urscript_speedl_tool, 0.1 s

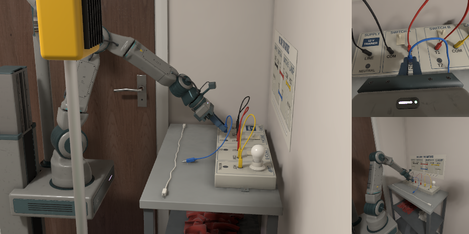R 176 525 1603, 71 70 -9, -11 -1 -99, 11. Base. Camera 1482, 0 29 96, 100 0 0

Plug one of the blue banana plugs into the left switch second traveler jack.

speedl(in_tool([-0.004, -0.001, 0.004, 0.00, 0.00, 0.00]), a=5)
rq_move(255)
set_base([0.000, 0.000, 0.00])
